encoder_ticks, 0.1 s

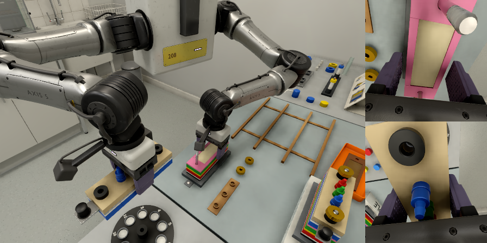R joints 109 71 -109 109 96 -87 -67, 464 -405 1079, 0 0 -100, -97 -26 0, 56. L joints 74 1 -95 98 74 -86 22, 388 -114 921, 0 -1 -100, -97 -26 0, 66. Torso joints 368. Base. Camera 733 -476 1418, -64 46 -62, 58 81 0
3293,2851,803,3291,3135,1058,1281,56,2893,2064,965,3160,2885,1066,2302,66,368,0,0,2048

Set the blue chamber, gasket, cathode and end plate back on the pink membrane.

3294,2850,804,3290,3136,1056,1280,46,2897,2064,968,3163,2888,1063,2303,66,368,0,0,2048
